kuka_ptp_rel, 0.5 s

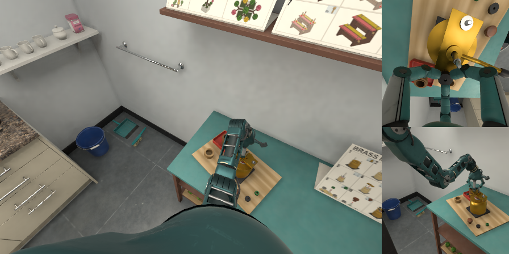R joints 1 31 69 -26 -70 -137, 603 -49 169, 0 1 -100, -76 65 1, 21, tips 0 -19 135, 16 9 134, -17 10 134. Torso joints 830. Base. Camera 101 27 918, 58 22 -78, 35 -93 0

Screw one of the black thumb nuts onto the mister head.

PTP_REL {A1 -2.04, A2 14.90, A3 -28.50, A4 -10.40, A5 -20.42, A6 50.74}
GRIP(20.4)
SET_thumb({thumb_x 0.0, thumb_y -11.3, thumb_z 6.2})
SET_index({index_x 12.5, index_y 8.3, index_z 9.3})
SET_middle({middle_x -13.1, middle_y 8.1, middle_z 9.3})
